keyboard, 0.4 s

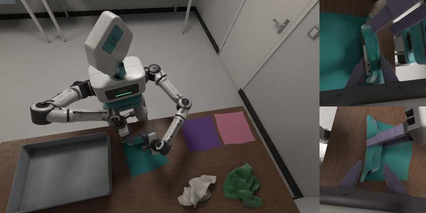R -116 980 345, 29 95 -12, 32 -22 -92, 60. L -44 1038 358, -45 77 46, -26 -60 76, 38. Base. Camera 1888, 5 86 51, 100 -6 0

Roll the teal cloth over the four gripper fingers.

R> d5 f7 w7 k8 q1 l5 z8 L> d1 s3 i10 q1 j3 x8
